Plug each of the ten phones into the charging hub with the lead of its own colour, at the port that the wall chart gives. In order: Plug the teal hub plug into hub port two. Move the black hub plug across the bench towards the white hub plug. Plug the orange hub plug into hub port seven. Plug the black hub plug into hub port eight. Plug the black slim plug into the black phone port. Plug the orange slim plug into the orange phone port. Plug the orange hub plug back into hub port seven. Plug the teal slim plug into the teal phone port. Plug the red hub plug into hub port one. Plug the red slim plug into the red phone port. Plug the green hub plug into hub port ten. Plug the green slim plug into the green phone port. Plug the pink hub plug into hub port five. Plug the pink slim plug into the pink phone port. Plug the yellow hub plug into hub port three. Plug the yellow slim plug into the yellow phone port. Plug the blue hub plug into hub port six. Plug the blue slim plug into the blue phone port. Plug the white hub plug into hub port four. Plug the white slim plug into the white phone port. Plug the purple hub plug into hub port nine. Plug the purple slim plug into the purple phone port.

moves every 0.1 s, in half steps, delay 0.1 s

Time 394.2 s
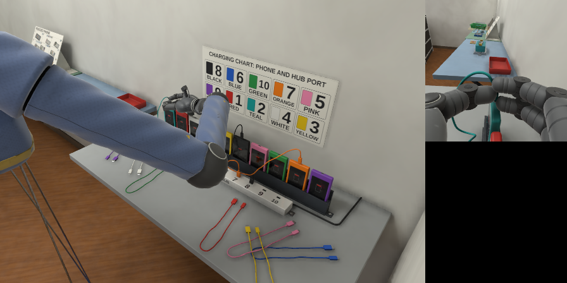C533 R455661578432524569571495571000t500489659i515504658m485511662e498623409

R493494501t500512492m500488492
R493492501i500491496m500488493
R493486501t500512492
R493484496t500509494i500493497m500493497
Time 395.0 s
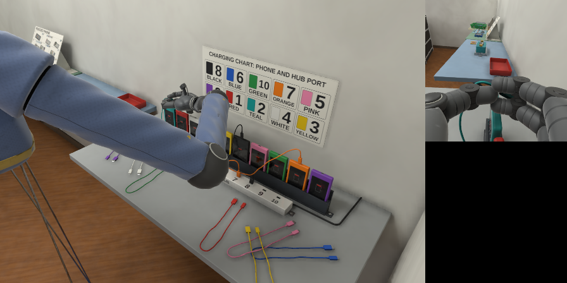C533 R454658578432524569571495571000t500491659i515503659m485504658e498622408

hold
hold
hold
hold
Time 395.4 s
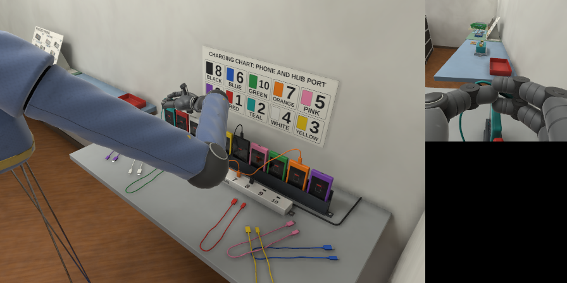C533 R454658578432524569571495571000t500491659i515503660m485505659e498622408

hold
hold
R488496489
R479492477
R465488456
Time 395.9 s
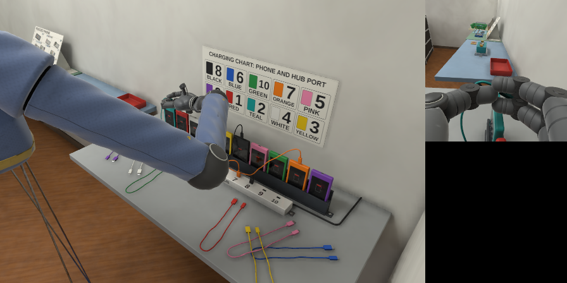C533 R453658576432524569571495571000t500491659i515503660m485505659e498623408

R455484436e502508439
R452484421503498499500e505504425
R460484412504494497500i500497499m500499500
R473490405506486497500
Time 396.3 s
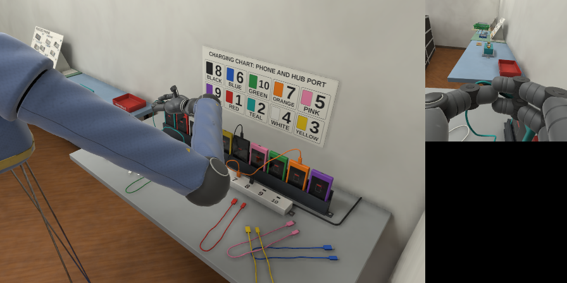C533 R444655562432524569570494571000t500491659i515503660m485505659e499624395

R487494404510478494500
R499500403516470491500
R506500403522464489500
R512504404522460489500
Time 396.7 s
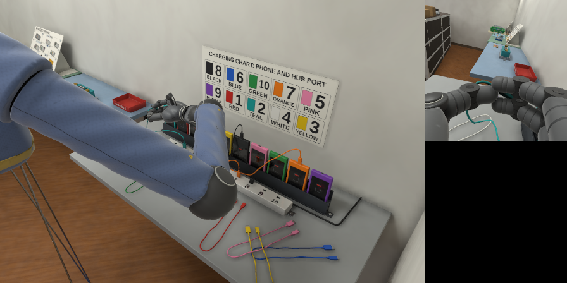C533 R442655542423522560558484580000t500491659i515503660m485505659e502620381

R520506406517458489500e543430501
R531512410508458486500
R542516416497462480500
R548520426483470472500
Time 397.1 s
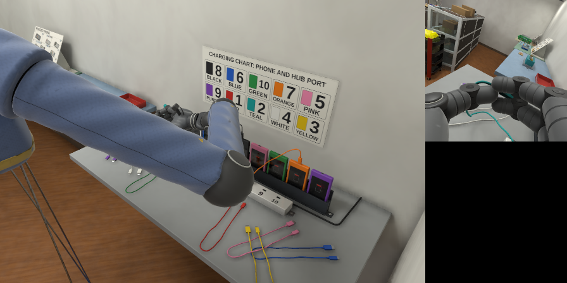C533 R447657522412525540532471590000t500491659i515503660m485505659e510607378

R550522434472478468500
R548520442465486465500
R543518446461494463500
R538516452458502461500e523438517
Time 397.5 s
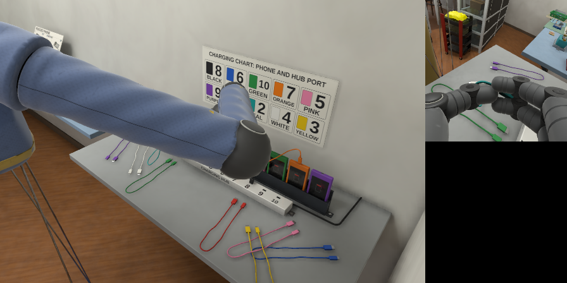C533 R457663508416549522516484597000t500491659i515503660m485505659e517592382

R536516456458510461500e521440512
R532516458462514461500e521432507
R530514457465520460500e519436503
R528514458468524459500e515444502
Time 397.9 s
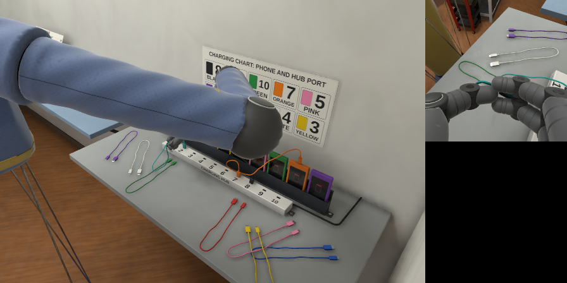C533 R465668498434574511523507597000t500491659i515503660m485505659e521580383

R527516460470528458500e513446505
R527520460473530458500e511452501
R526522462477534460500e509456509
R526530462479536459500e508462511
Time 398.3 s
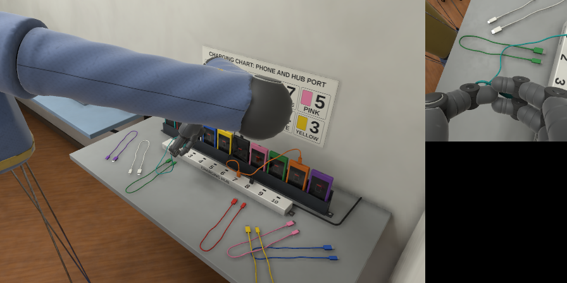C533 R472673489459591505546516587000t500491659i515503660m485505659e524568382

R528536465484536459500e505478512
R530548466488536459500e499502513
R532560467491536463500
R529574473494528469500
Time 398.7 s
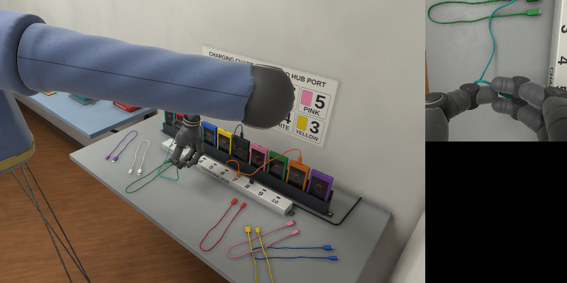C533 R479682482487599501571508570000t500491659i515503660m485505659e525564384

R527582481497518480500
R518576487500508488500
R511560492e494526499
R503540495e496518500
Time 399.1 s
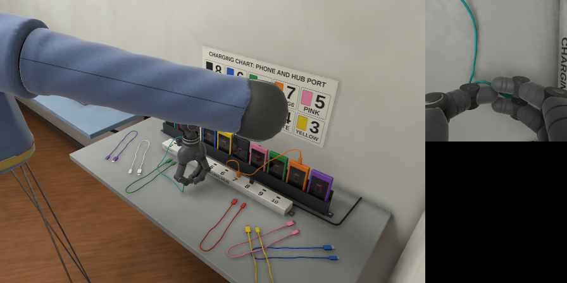C533 R485698478500600500579500561000t500491659i515503660m485505659e524571385

R501522498500500500500
R498508499
hold
R497498501
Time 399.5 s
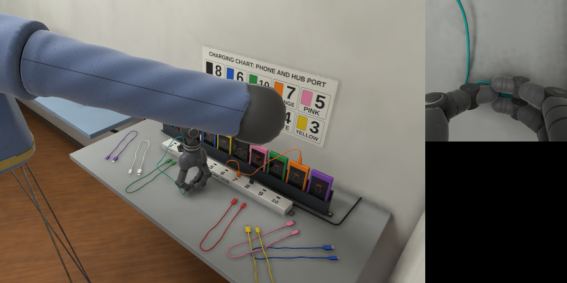C533 R486703477499600500579500561000t500491659i515503660m485505659e523574386

hold
hold
hold
hold
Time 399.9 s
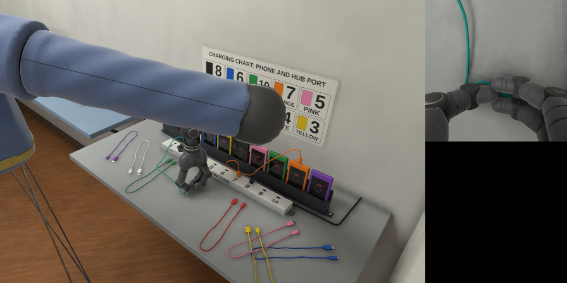C533 R486703477500600500579500561000t500491659i515503660m485505659e523574386

hold
Ri500498499m500500499
Rt500498499i500504500m500505501
Rt500491500i500512500m500511501
Rt500488501i500516501m500514501
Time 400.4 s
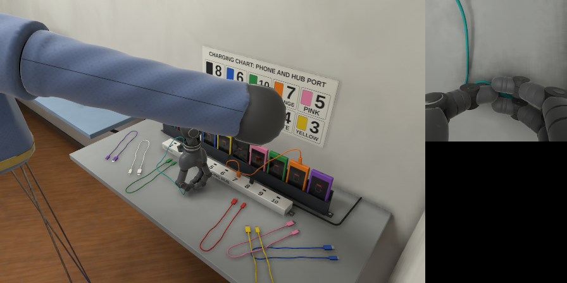C533 R486703477500600500579500561000t500491659i515503659m485506659e523574386

Rt500488501i500516501
Rt500492499i500508500
Rt500495499i500503500
hold
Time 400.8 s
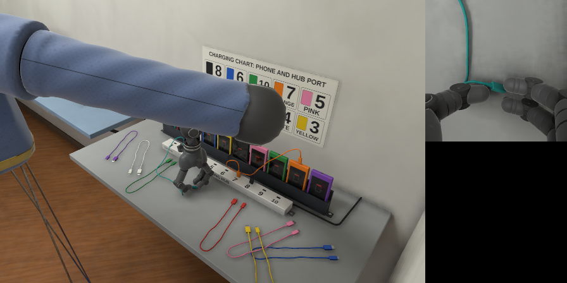C533 R486703477500600500579500561018t500478659i515520660m485519660e523574386

Rt500501500
Rt500503500
hold
hold
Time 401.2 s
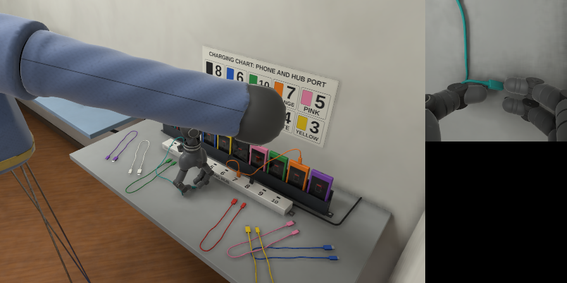C533 R486703477500600500579500561020t500477658i515520660m485520660e523574386

hold
R498476499
R500450496
R504428489
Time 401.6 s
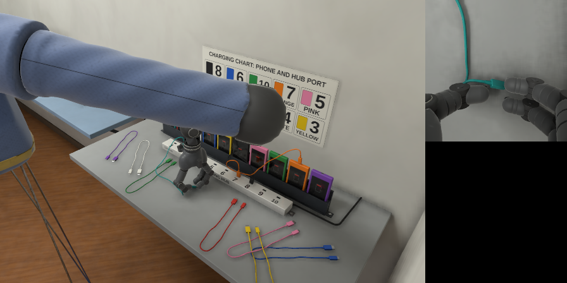C533 R486702477500600500579500561018t500479658i515520660m485520660e523573385

R508422482
R511436481e507462467
R510458485e504474477
R505482491e501488489
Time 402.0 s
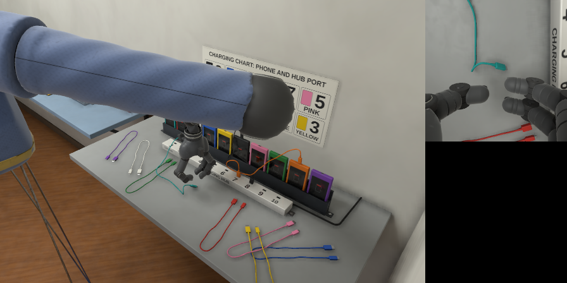C533 R488687474500600501579500561018t500479658i515520660m485520660e525566380

hold
hold
hold
R496488503504496497500
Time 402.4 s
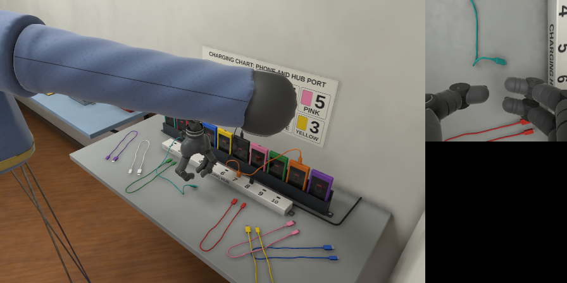C533 R489685473500600500579500561018t500479658i515520660m485520660e525564379

R498482508511490492500t500502499i500498499m500498499
R498486517519474483500t500501500i500498500m500498500
R497496521525456475500t500503499i500497499m500497499
R497504526523440467500t500507497i500494498m500494498e494508460
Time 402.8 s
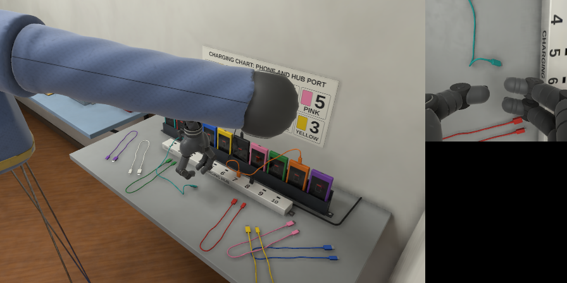C533 R489683475505600507573491567016t500480658i515519660m485519659e525564375

R497506526513428464500t500501500i500499500m500499500
R495506525495418468500t500498501i500501501m500502501
R496504520480412475500t500496502
R493500517467416486500m500502501e508478573
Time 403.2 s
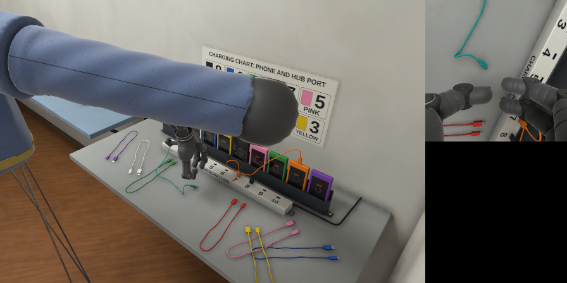C533 R490685481519596522528473592011t500483657i515516659m485516659e524565373

R492498510456426496500
R493498505457444504500e506470597
R492502498463464509500e503458589
R494508494475482509500e500468566
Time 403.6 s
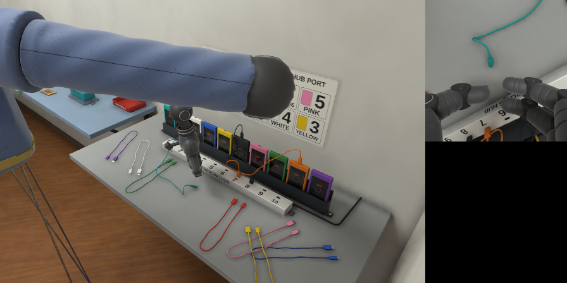C533 R489686483515599506475498597015t500481658i515518660m485518660e526560391

R496514495486494504500e500490534
R496512495e500504509
hold
R497498501500500500500
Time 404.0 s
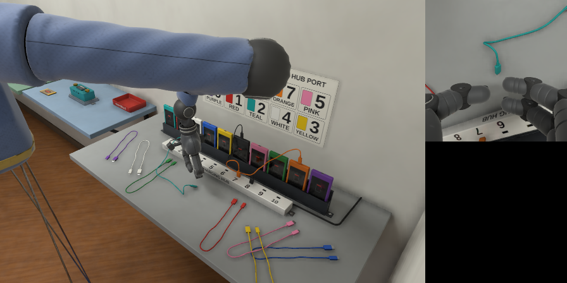C533 R488688481511599496467508594015t500481658i515518660m485518660e526556400

hold
hold
R487504495502498505500t500497500i500504500m500503500
R478512490505494512500t500494500i500506500m500506500
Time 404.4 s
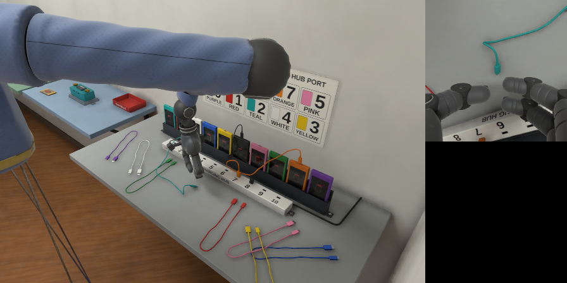C533 R488689482511599496467507594015t500481658i515518660m485518660e526556400

R475528486507494513500m500505500
R480540487506494510500
R486536492503496506500
R492524498
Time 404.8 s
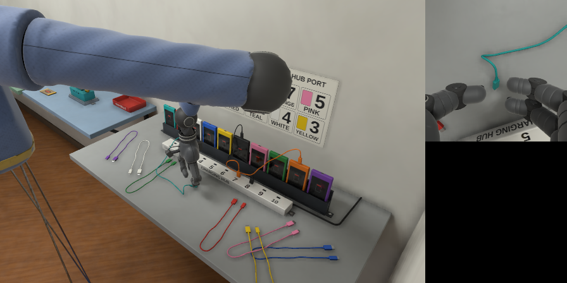C533 R483695479503600500462501593026t500475658i515523660m485523660e525561394

hold
R497502501
hold
hold
